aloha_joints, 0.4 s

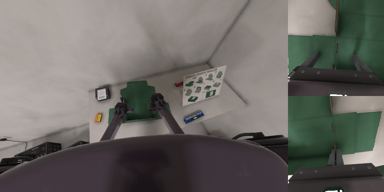R joints 1 -2 -15 80 5 -86 10, 415 -127 857, -9 0 -100, 0 -100 0, 3. L joints -1 -1 -17 74 10 -61 8, 455 124 817, 21 0 -98, 1 -100 0, 110. Torso joints 941. Base. Head -5 59. Camera 116 -8 1637, 52 -5 -86, -9 -100 0
[-0.014, -0.022, -0.295, 1.289, 0.181, -1.069, 0.137, 1.00, 0.015, -0.032, -0.255, 1.388, 0.079, -1.500, 0.176, 0.02, 0.941, 0.000, 0.000, 0.000, -0.091, 1.027]

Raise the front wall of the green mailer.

[-0.151, 0.039, -0.367, 1.348, 0.246, -0.712, 0.149, 0.99, 0.011, -0.031, -0.264, 1.378, 0.086, -1.483, 0.187, 0.01, 0.939, 0.000, 0.000, 0.000, -0.094, 1.027]
